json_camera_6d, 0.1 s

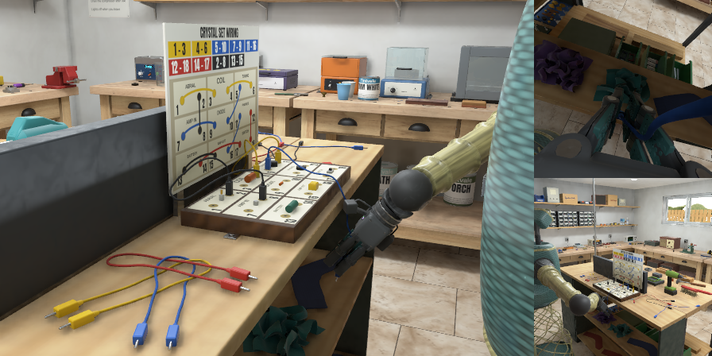R 158 186 1148, -59 70 41, 32 -26 91, 11. Base. Camera 1219, 2 -96 -27
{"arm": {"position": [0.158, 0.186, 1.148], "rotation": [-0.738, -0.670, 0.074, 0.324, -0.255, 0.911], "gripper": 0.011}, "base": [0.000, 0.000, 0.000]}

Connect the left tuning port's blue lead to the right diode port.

{"arm": {"position": [0.162, 0.186, 1.147], "rotation": [-0.744, -0.664, 0.077, 0.324, -0.258, 0.910], "gripper": 0.000}, "base": [0.000, 0.000, 0.000]}
